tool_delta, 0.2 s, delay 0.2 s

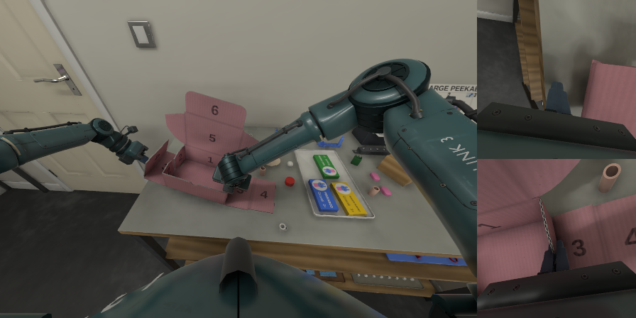R -26 462 366, -6 87 49, 95 19 -23, 2. L -339 456 449, 49 87 11, 85 -44 -31, 0. Base. Head 0 43. Camera 485, 0 68 73, 100 0 0

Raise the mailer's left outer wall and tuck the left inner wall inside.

R497502505493499496498 L498523517 B500500500 E501500
